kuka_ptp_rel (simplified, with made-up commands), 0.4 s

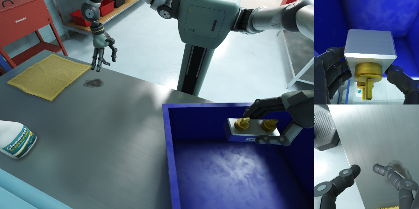R joints -33 123 34 99 -72 38 138, 510 -388 132, 3 24 -97, 97 -23 -3, 20, tips 0 -19 145, 23 101 131, 0 18 146, -23 101 131. L joints 121 18 -147 31 -44 80 -25, 762 270 270, 21 -50 -84, 94 34 3, 48, tips 0 34 144, 23 -32 146, 0 -32 146, -23 -32 147. Torso joints 675. Camera 1079 83 634, -60 -21 -77, -37 93 4

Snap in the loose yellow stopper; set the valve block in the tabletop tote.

R: PTP_REL {A1 -0.01, A2 -0.03, A3 -0.04, A4 -0.06, A5 0.01, A6 0.01, A7 -0.09}
R: GRIP(19.9)
L: PTP_REL {A1 -5.78, A2 9.89, A3 15.41, A4 11.59, A5 -6.04, A6 -23.05, A7 -0.68}
L: GRIP(33.7)
